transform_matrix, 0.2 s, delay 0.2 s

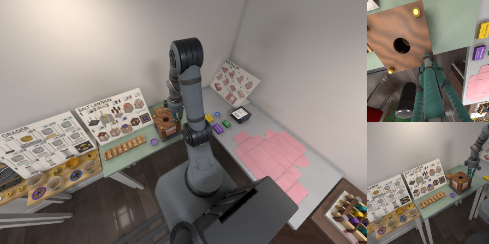R 462 -98 161, 2 0 -100, 48 -88 1, 28. Base. Camera 2 131 840, 50 -31 -81, -52 -85 0
matrix: 0.878 0.479 0.015 0.462 0.479 -0.878 0.000 -0.098 0.014 0.007 -1.000 0.161; gripper: 0.028
base: 0.000 0.000 0.000

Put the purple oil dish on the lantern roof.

matrix: 0.877 0.480 0.013 0.463 0.480 -0.877 0.002 -0.098 0.013 0.005 -1.000 0.166
